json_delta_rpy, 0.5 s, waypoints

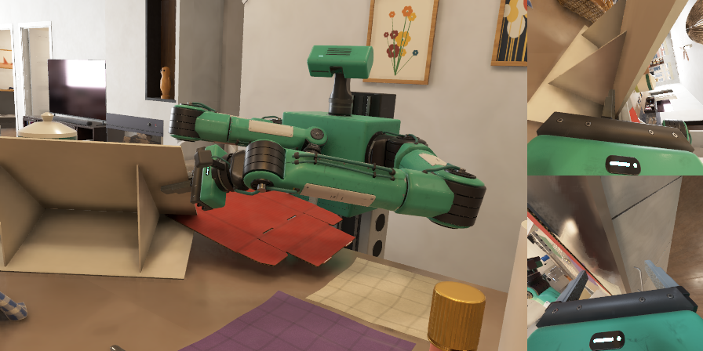R 327 96 988, 61 37 -70, -74 -3 -67, 108. L 753 105 1085, 35 -88 -31, -43 -45 78, 3. Base. Camera 1220 814 1286, -70 -68 -20, -70 71 6

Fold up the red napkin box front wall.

{"right": {"position": {"x": 0.1, "y": -0.2, "z": 0.5}, "rotation": {"roll": -0.1, "pitch": 0.0, "yaw": 0.2}}, "left": {"position": {"x": -0.2, "y": 0.1, "z": 0.5}, "rotation": {"roll": -0.4, "pitch": 0.2, "yaw": 0.1}, "grip": 0.00}, "base": {"forward": 0.2, "left": 0.0, "turn_left": 0.0}}
